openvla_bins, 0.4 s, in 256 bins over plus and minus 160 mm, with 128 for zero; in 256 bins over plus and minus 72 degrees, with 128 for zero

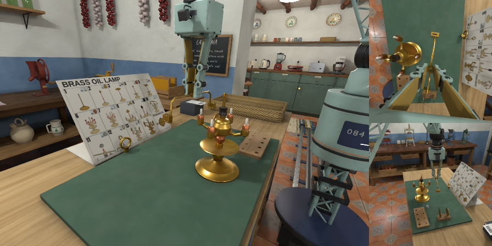R 31 -109 587, -4 93 36, -74 -27 62, 21. Camera 355, 3 -94 -35

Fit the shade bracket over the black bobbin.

171 116 71 128 119 125 19
